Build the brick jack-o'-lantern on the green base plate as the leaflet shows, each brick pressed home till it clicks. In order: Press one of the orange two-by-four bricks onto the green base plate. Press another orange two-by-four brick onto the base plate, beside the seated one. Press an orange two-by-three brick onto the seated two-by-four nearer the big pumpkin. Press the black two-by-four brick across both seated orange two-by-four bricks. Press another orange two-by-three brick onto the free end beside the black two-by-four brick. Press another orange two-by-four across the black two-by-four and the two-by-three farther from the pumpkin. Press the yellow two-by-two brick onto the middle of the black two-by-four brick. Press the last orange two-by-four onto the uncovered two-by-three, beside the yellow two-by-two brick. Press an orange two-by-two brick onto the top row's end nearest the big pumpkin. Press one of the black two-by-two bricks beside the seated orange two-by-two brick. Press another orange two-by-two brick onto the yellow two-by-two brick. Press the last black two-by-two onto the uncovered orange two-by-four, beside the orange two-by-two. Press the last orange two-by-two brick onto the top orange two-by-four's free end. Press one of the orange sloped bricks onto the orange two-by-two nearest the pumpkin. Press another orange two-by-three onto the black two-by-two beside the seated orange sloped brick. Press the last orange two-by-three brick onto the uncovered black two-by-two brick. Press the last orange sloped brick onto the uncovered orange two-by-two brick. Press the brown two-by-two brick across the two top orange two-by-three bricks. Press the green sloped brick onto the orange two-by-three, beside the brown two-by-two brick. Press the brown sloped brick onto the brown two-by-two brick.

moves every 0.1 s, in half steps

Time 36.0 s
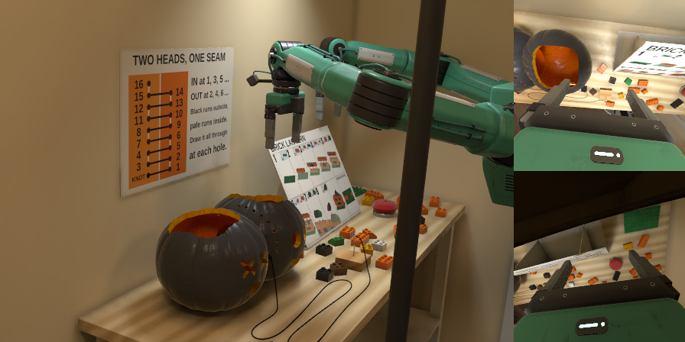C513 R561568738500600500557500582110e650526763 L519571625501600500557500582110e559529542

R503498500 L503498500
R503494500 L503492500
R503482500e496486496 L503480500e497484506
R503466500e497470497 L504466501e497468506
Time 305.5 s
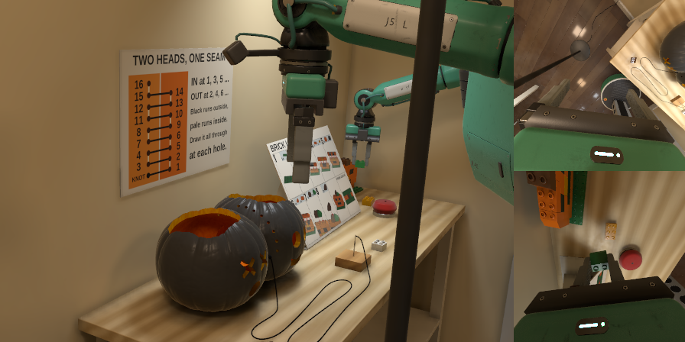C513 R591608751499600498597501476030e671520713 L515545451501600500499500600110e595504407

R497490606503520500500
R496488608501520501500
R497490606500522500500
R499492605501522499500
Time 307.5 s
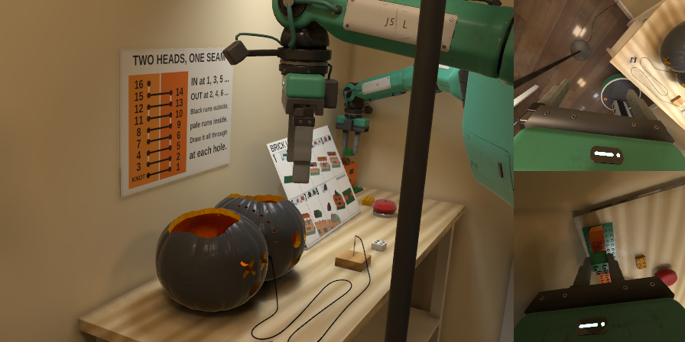C513 R589607794498600498582501443030e638527719 L515545451501600500499500600110e595504407

hold
hold
hold
R501510499501500499500
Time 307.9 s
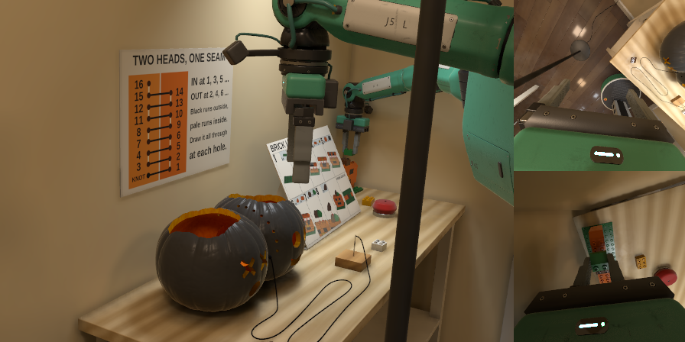C513 R589608794498600498582501443030e638527719 L515545451501600500499500600110e595504407

R501520499
R500522497501500499500
R501518496
R501512496
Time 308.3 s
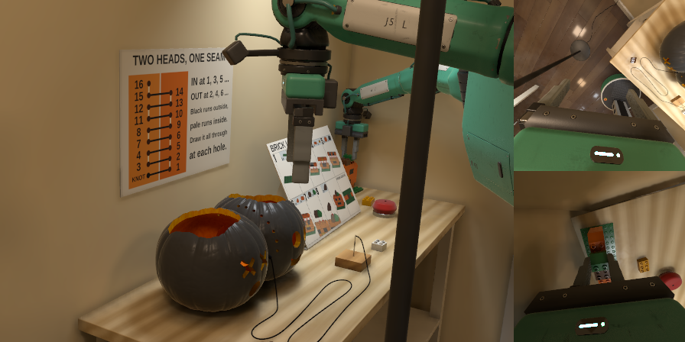C513 R589613793499600499582500443030e636528719 L515545451501600500499500600110e595504407

R500508497
R500506497
R501506496
R503510497
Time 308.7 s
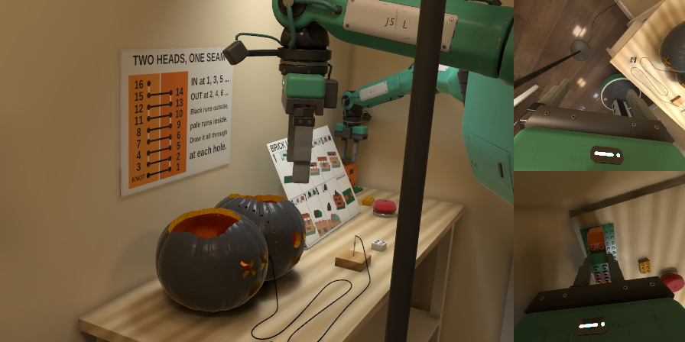C513 R589614793499600499582500443030e635528719 L515545451501600500499500600110e595504407

R501514499
R501520499
R501522499
R501524499
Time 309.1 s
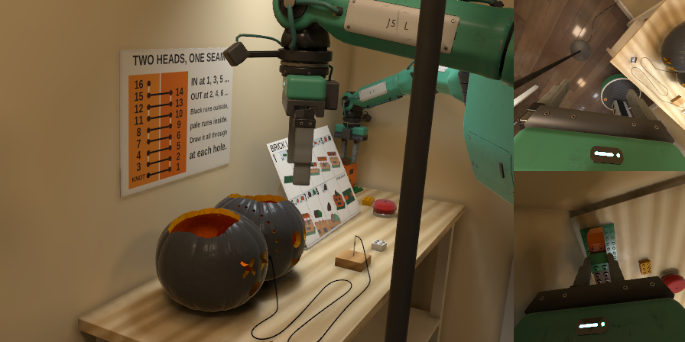C513 R589615793499600500582501443030e633529719 L515546450501600501499499600110e595504407

R501522499
R503516497
R503510497
hold
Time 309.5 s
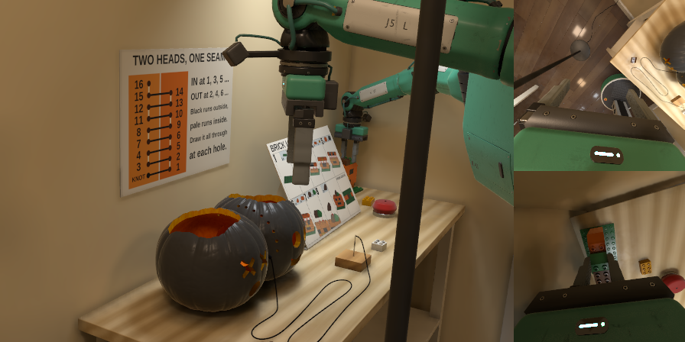C513 R589615793499600500582501443030e634529719 L515545450501600500499500600110e595504407

hold
hold
R501500501500500500500
hold
hold
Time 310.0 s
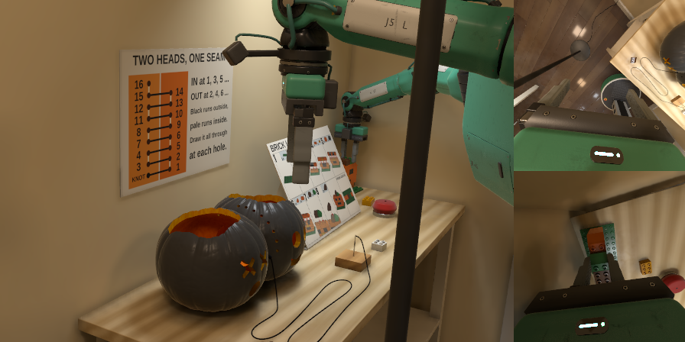C513 R588615794499600499582501443030e635529719 L515545451501600500499500600110e595504407

hold
R501498499
hold
hold
hold
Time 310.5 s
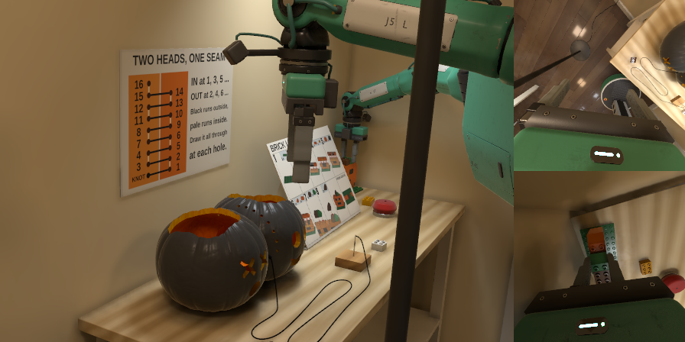C513 R588615794499600500582501443030e635529719 L515545451501600500499500600110e595504407

R501498499500500500519
hold
hold
hold
hold
